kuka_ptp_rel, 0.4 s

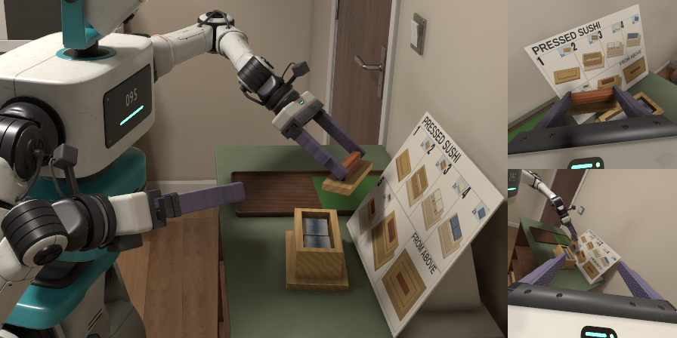R joints -3 37 47 131 -62 83 -55, 356 -250 1151, 50 86 -14, 82 -41 40, 128. L joints 100 78 -103 139 -140 57 67, 504 251 1024, 80 -14 -58, -18 -98 -1, 99. Torso joints 359. Base. Camera 655 -1166 1605, -22 89 -39, 97 25 3

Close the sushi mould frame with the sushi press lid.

R: PTP_REL {A1 0.43, A2 0.62, A3 0.09, A4 0.06, A5 0.26, A6 -0.21, A7 0.71}
L: PTP_REL {A1 -5.84, A2 -28.29, A3 -0.51, A4 3.07, A5 -9.36, A6 34.93, A7 33.43}
L: GRIP(89.3)
SET_torso({t1 -3.9})
